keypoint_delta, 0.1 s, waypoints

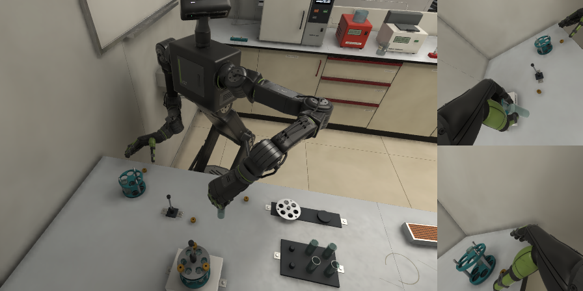R -333 767 737, -19 37 -91, -98 -16 14, 96, tips 15 -12 123, 21 106 124, 4 106 125, -13 107 122, -28 104 102. L 18 620 411, 0 100 0, 98 0 21, 10, tips 15 -29 124, 16 -63 125, 7 -45 63, -10 -43 56, -22 -42 51. Base. Camera 824, 1 69 73, 100 -1 0

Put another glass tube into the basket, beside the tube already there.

R500500500501500501500500500r500500500 L468498515488500497508499506t502489497i501511497m500501501r500500500l501500500 B500500500
